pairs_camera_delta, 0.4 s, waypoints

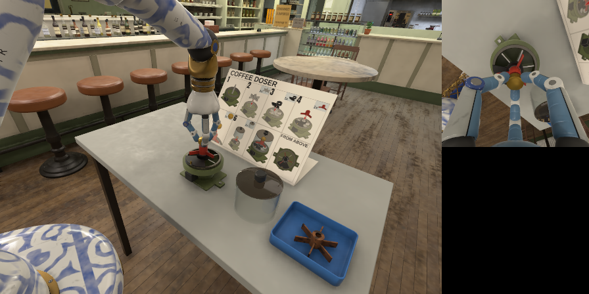R -51 -24 640, -4 84 53, 95 20 -25, 23, tips 0 -20 146, 16 10 146, -18 10 146. Base. Camera 1280, 4 -85 -53

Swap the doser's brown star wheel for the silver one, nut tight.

position x=+0 y=-2 z=-2 rotation rx=-1.7 ry=+42.9 rz=+26.8 grip=-15 thumb thumb_x=+0 thumb_y=+16 thumb_z=-7 index index_x=-17 index_y=-10 index_z=-10 middle middle_x=+17 middle_y=-12 middle_z=-10 | base forward=+0 left=+0 turn_left=+0.0
